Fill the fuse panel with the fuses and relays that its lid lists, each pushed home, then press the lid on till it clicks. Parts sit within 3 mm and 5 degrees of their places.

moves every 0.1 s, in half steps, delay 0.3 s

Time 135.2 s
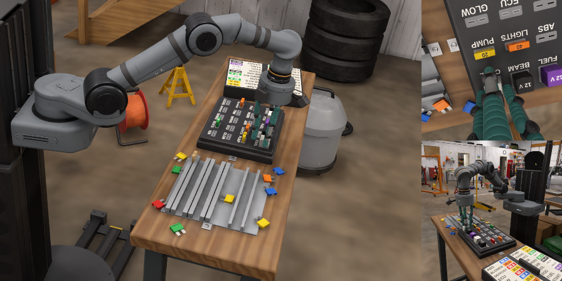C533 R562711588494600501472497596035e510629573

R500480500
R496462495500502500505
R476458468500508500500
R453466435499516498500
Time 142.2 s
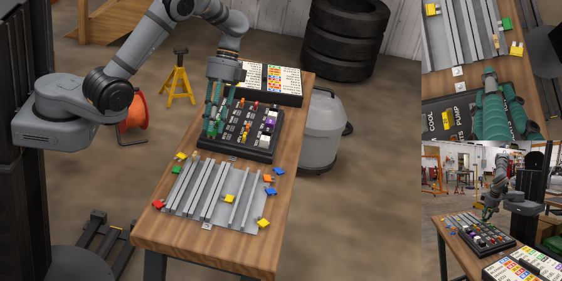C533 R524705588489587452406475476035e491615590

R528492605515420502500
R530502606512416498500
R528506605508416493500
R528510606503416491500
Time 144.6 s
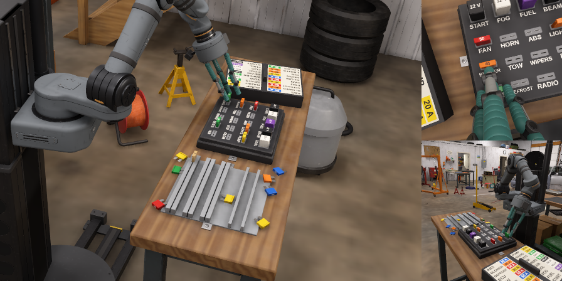C533 R539708645549586489522475406034e478616607

R501518498
R501522498
R503524497
R503526497
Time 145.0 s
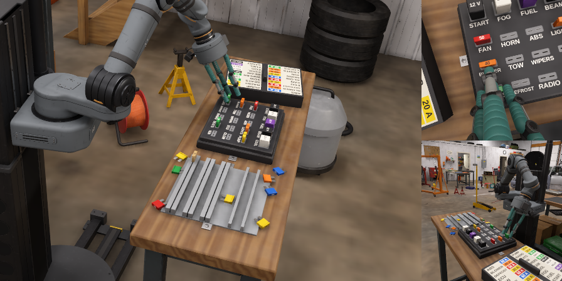C533 R539709645550586489522475406034e478617608

hold
hold
R501510498
R502504499500500500510
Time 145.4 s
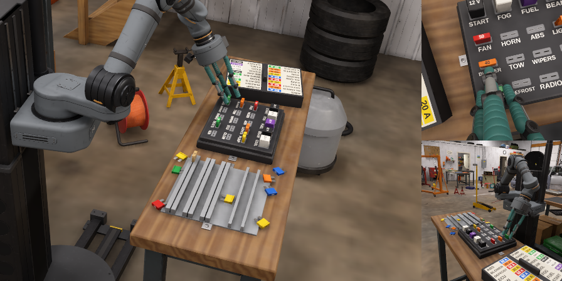C533 R539711645550586489522475406034e478617608

R502502499500500500506
R500500500
hold
R500496500
R500480500
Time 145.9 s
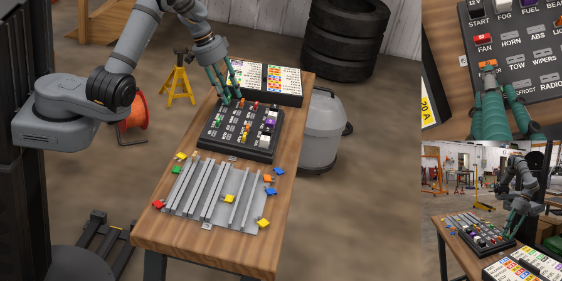C533 R539711645550586489522475406041e478617608

R502462493500502500504
R509448468503506503500
R518448436507514508500
R530466405511520515500
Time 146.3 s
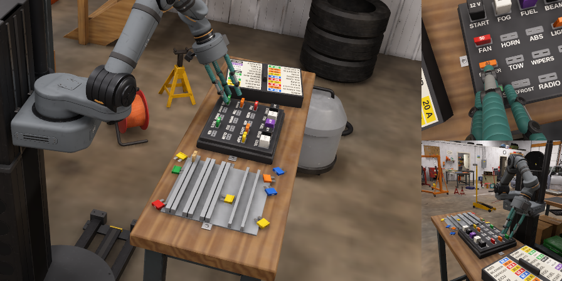C533 R539708645550586489522475406041e478616607

R534488391513524517500
R535504383513526517500
R535512383512526517500
R535512383510526518500
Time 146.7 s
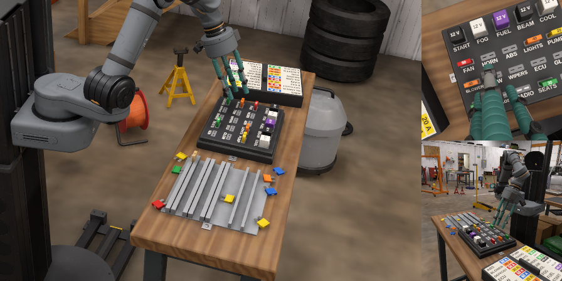C533 R544699629541590489513483402045e479610596

R536514385510528518500
R536514385508528519500
R535514383508528519500
R534512383505528517500
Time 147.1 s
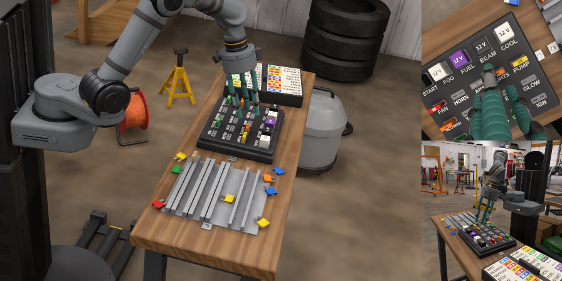C533 R551701604527596491495492400045e484610581

R534512383505528517500
R534514385503528518500
R536516385501528516500
R537520386501528516500
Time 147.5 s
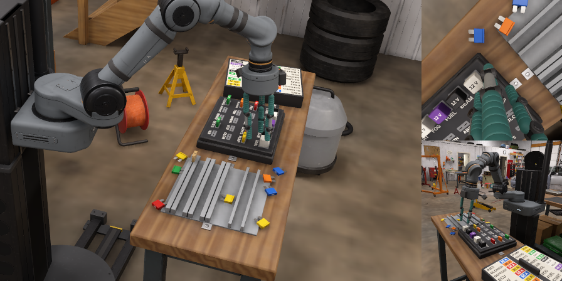C533 R558704578511599493474496403045e494613570

R533528388499526517500
R528540406498522513500
R522546428497518509500
R513540459497510505500
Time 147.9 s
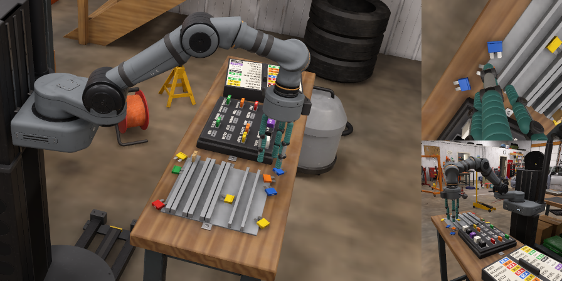C533 R566708553496600495455493411045e509624560

R507530483499504502500
R505514494
hold
R502500499
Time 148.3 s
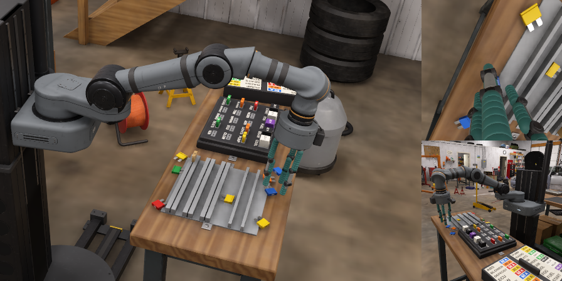C533 R569717540488599495447489416045e520640553

hold
R500502500
R498512501
R498522501499500498500
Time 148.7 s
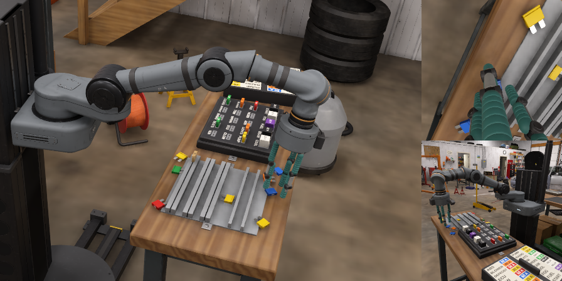C533 R570718540488599495446489416045e521643553

R498524499
R498518499
R498510501
hold
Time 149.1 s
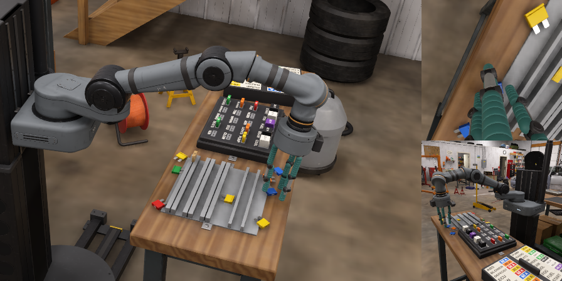C533 R569721540488599494446489416045e520642553

hold
R500500500500500500487
hold
hold
hold
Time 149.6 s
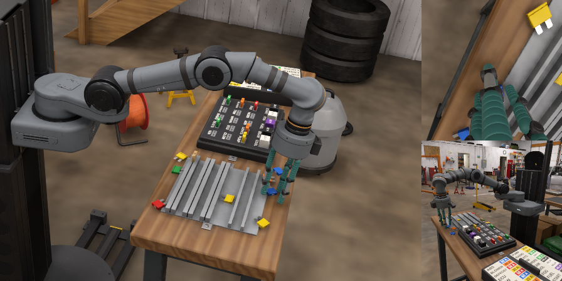C533 R569723540489599494446489416045e520641552

hold
hold
hold
hold
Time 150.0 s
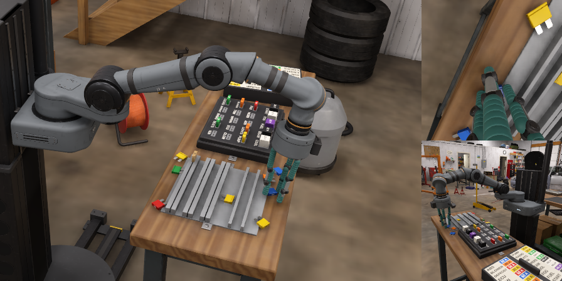C533 R569723540489599494446489416035e520641552

R497482505498502501500
R492464515494508500500
R473456542479522498500e473448542
R454456568465538496500
R442460584458546492500
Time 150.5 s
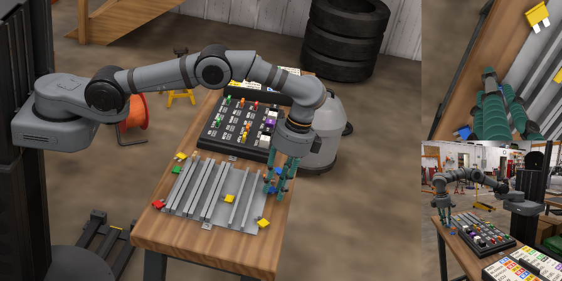C533 R569720540488599494445488417035e519641553

R440468591455548491500
R441476589454548487500
R445484586456546484500
R453494571464536486500
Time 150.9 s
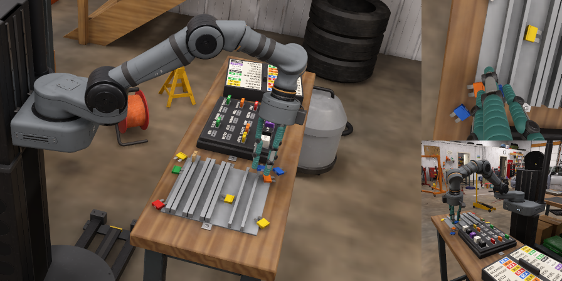C533 R559712555489595471424473441035e512628566

R464508553474526489500
R481520527486514494500
R495522510
R502514506
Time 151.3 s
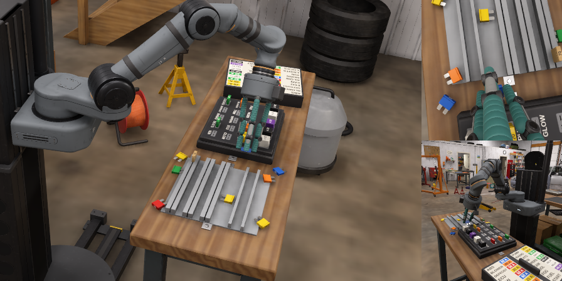C533 R548709572487585448408471475035e507625586

R503504510
R504492513504500499500
R505484515506500498500
R503482518508500498500
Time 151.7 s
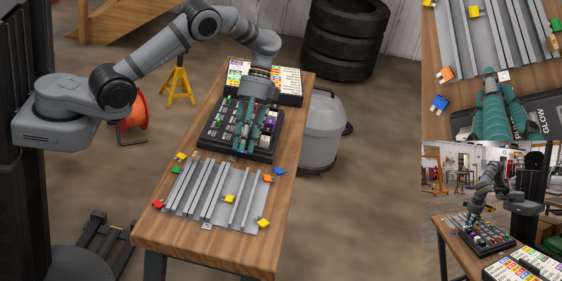C533 R547712575486582445406471480035e508627591

R505486524508500498500
R506490525508500498500
R505492524508500500500
R503478516506498500500
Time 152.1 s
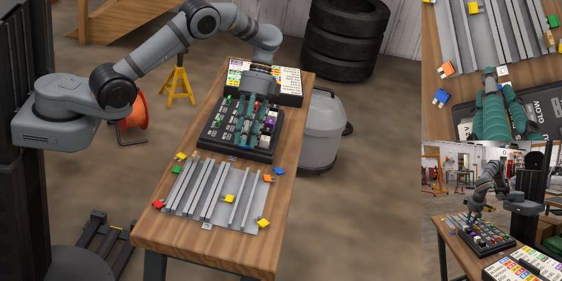C533 R548709578487585448406473479035e507626592

R498464509504490501490
R491460511511464501500
R486466515518438503500
R482478516518426505500e427450453
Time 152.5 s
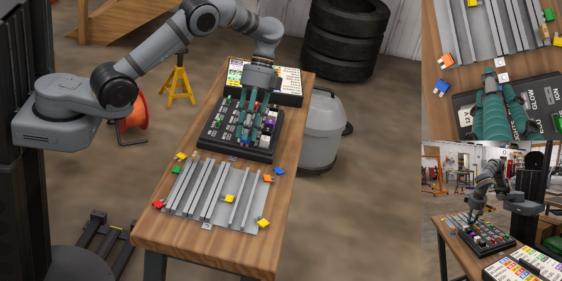C533 R549706582488587452406475476035e507625592

R481492518516422504500e429460451
R484502522512420498500
R482504522507422496500
R481504520502422493500
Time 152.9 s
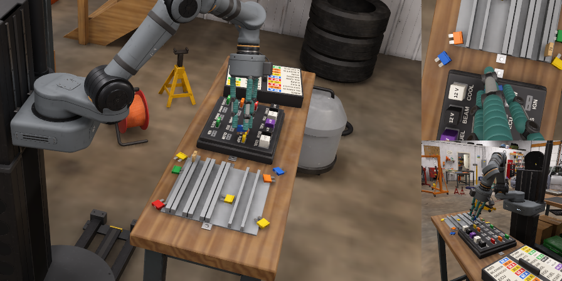C533 R546700585507592461428478434034e494614586

R483508520497422490500
R483512520492424488500
R486514521490430488500
R490518516493450490500
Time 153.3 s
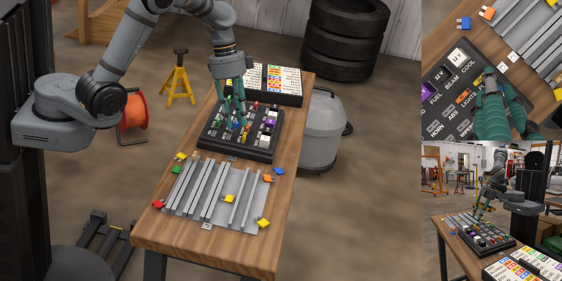C533 R542701590531592476478482404034e479607576

R494520508496472493500
R497512505498488499500
hold
R501500502500500500500
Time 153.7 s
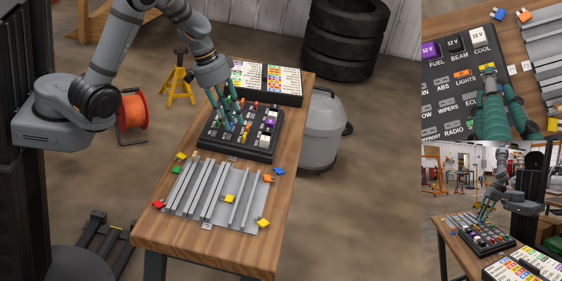C533 R539704593547587487520476405034e469604571

hold
hold
hold
R499502498499500496500
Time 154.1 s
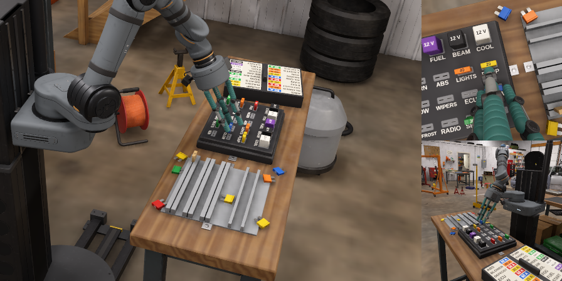C533 R538705594548587488522475406034e469604571

R499502498498500494500
R498502501498500492500
R498504501
R500508500499500496500
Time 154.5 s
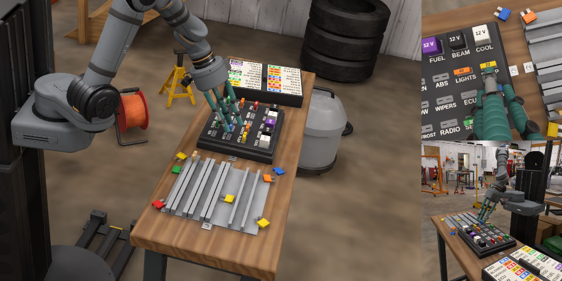C533 R538705593549586488522474406034e468604571

R500510500
R500510500
R499510498
R499512498
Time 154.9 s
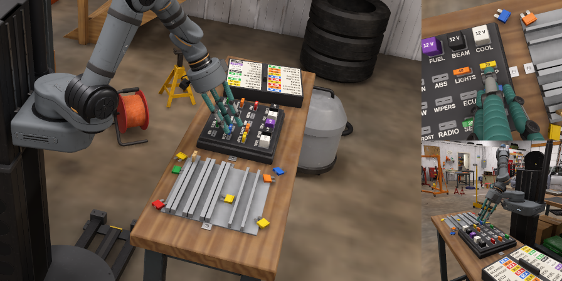C533 R538707593552584487521472406034e468605572

R499512498
R499516498
R501516498
R501516498
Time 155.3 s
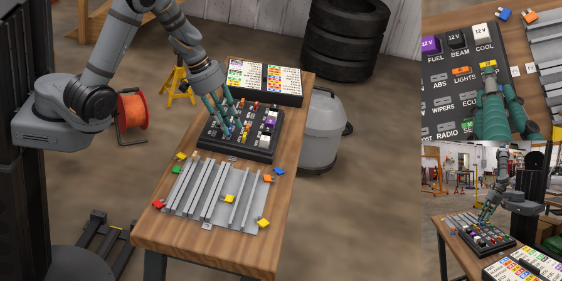C533 R538708593553584487521473406034e468606572

R501520498
R501518498
R501518498
hold
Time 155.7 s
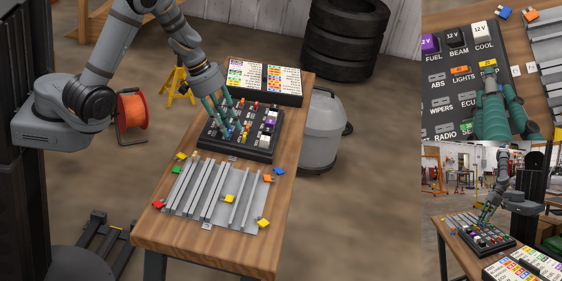C533 R538710593553584487521472406034e469607573

R503518497
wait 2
R501510498
R499502498500500500510
R499500498500500500506
hold
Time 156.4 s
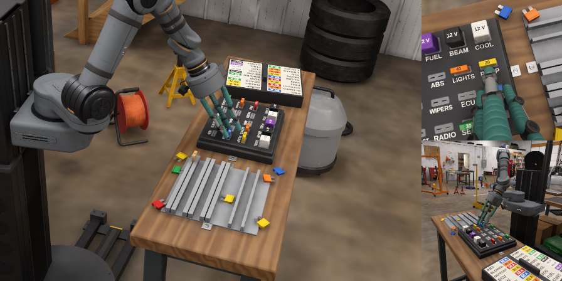C533 R538710594553584487521472406034e469607574

hold
R501496502
R500480500
R502462493500502500504
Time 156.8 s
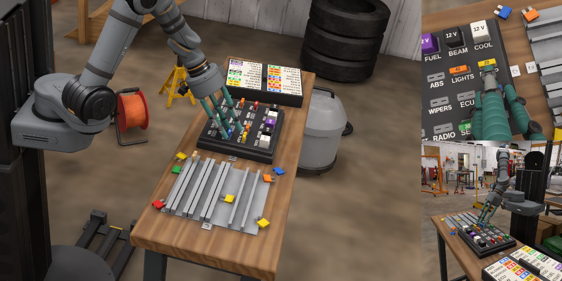C533 R538710593553584487521472406041e469607573

R511460459504508507500
R522468422508512514500
R533486396510516520500
R536504385511518522500
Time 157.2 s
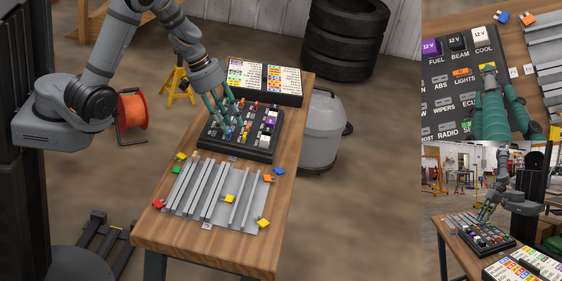C533 R538705592553584487520473406043e467605571

R537516382511520524500
R535520383509520522500
R534520383507520523500
R533520381506520521500
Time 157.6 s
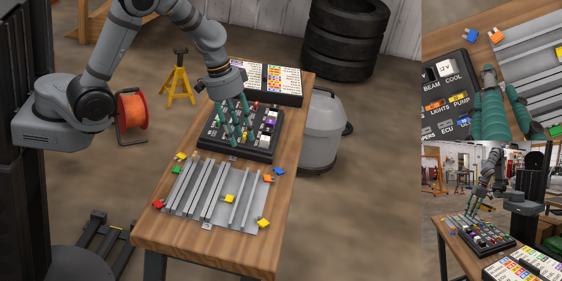C533 R545703569537592489511483402045e470603561

R535520381504522522500
R535522381504522522500
R535522383503520522500
R534524385501520523500
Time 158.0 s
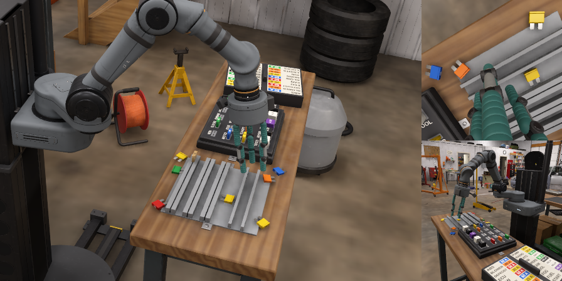C533 R552707544519598491497491400045e483609551

R532526398499518519500
R527526417498516515500
R516524443498510509500
R509520468497506505500
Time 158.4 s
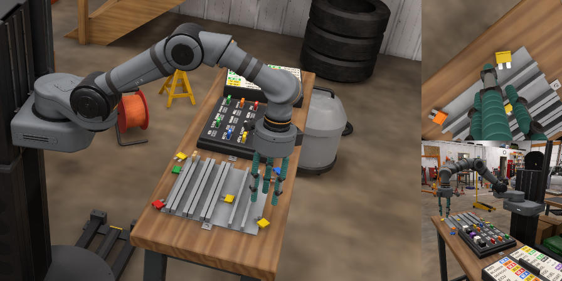C533 R560713519499600493483493402045e502624540

R506510486
hold
R502500499
hold
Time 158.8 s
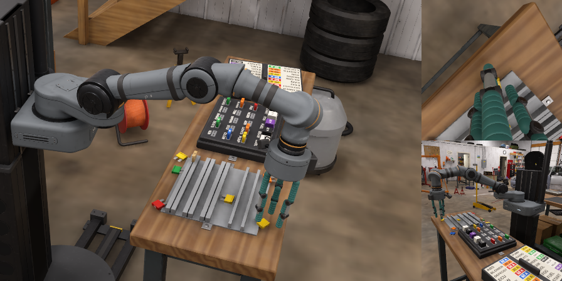C533 R562718508491599494477492403045e513641534

hold
R501512498
R501524498501500498500
R499528498
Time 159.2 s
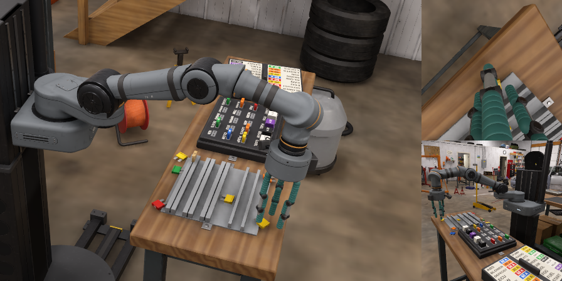C533 R563718508492599493477491403045e513641534

R499522498
R500512500
hold
hold
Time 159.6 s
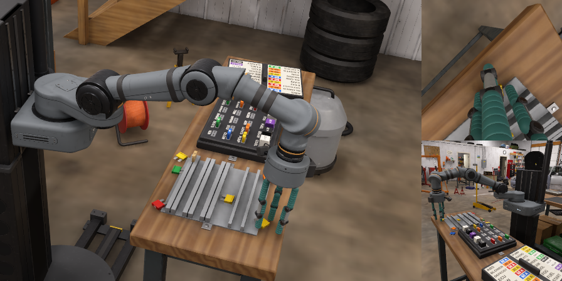C533 R563722508493600494477492403045e513642533

R498498501500500500487
R500500500
R500500500
hold
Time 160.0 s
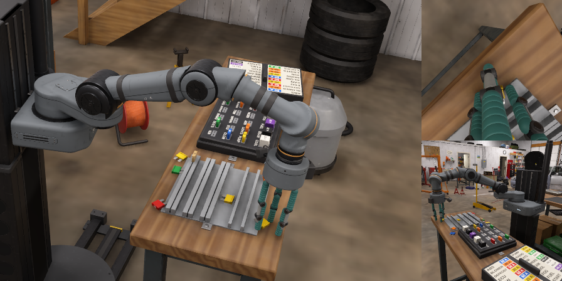C533 R563723508493600494477492403044e513642533

hold
hold
hold
hold
